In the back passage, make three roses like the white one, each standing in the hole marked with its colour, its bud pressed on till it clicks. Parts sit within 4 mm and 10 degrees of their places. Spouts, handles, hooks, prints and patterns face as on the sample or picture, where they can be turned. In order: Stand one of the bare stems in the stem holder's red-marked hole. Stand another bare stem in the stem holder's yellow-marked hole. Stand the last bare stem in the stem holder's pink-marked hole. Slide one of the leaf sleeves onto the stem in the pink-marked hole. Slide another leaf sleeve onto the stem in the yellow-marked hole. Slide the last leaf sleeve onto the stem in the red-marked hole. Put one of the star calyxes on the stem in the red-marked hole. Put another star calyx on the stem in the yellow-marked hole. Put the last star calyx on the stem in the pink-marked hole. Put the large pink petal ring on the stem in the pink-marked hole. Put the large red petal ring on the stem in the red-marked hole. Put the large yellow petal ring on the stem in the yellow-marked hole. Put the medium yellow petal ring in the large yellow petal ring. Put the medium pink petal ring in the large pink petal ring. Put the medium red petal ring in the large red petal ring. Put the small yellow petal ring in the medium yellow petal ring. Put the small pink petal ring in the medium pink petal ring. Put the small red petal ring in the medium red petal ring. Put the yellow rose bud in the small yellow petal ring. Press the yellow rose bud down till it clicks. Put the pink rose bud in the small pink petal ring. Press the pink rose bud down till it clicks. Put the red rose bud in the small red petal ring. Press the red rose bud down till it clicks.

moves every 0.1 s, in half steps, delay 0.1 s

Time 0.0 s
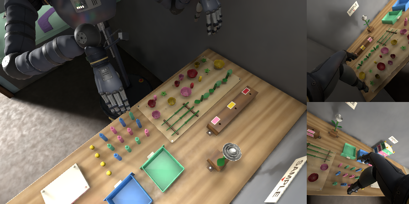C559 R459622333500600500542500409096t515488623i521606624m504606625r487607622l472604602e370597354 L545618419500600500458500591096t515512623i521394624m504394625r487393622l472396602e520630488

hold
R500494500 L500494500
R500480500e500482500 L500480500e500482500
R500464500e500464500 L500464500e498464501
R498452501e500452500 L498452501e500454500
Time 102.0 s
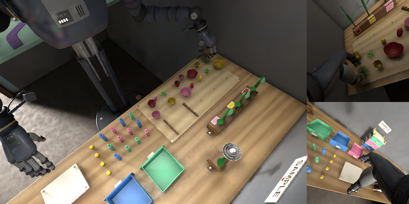C559 R396632285500600500554500416096t515488623i521606624m504606625r487607622l472604602e304567318 L558671429500600500426500568031t514476624i523430625m506430626r490460566l478461559e468628475

L501534497499498503500
L501540497
L501534497500500500500
L500524500
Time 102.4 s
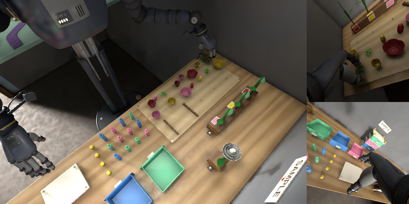C559 R396632285500600500554500416096t515488623i521606624m504606625r487607622l472604602e304567318 L558678428499600499426500567031t514476624i523430625m506430626r490460566l478461559e468629473

L500512500
L500504500
hold
hold
Lt501494500i500504500m500506500
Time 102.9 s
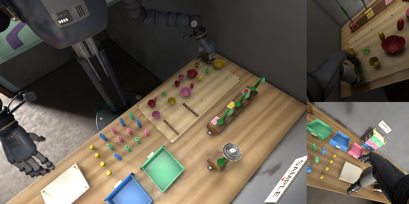C559 R396632285500600500554500416096t515488623i521606624m504606625r487607622l472604602e304567318 L558681428499600500426500567031t514476624i523430625m506430626r490460566l478461559e468629473

hold
Li500504500m500506500
Lt500501500i500504500m500506499
Li500504500m500506499
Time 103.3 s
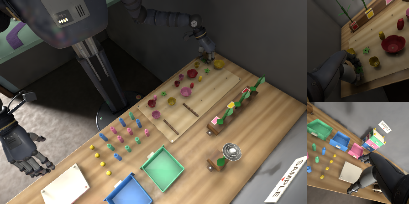C559 R396632285500600500554500416096t515488623i521606624m504606625r487607622l472604602e304567318 L558681429499600500426500567022t515472625i523434625m506436626r490460566l478461559e468629473

Li500504500m500506499
Li500504500m500505500
Lt500499500i500504500m500505500
Li500505500m500505500
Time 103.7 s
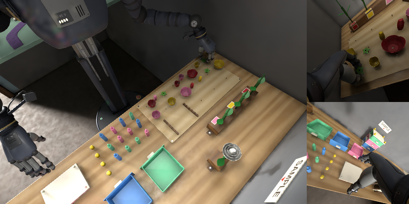C559 R396632285500600500554500416096t515488623i521606624m504606625r487607622l472604602e304567318 L558681428499600500426500567019t515475625i524439625m506442626r490460566l478461559e468629473

Li500505500m500503500
Li500506500m500500499
Li500506499
Li500507499
